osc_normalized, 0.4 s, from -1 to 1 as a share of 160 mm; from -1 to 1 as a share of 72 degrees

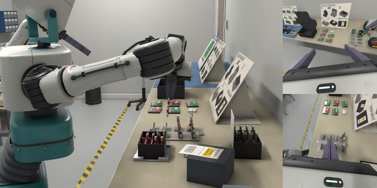R 508 -1 171, 17 59 -79, 91 -41 -10, 1. L 264 387 316, 79 -5 -61, -6 -100 0, 128. Base. Camera 16 -1184 474, 30 93 -22, 95 -31 -2

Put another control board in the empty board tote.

[-0.436, -0.338, -0.003, -0.011, -0.022, 0.018, 1.00, 0.000, 0.000, 0.000, 0.000, 0.000, 0.000, -1.00, 0.000, 0.000, 0.000]
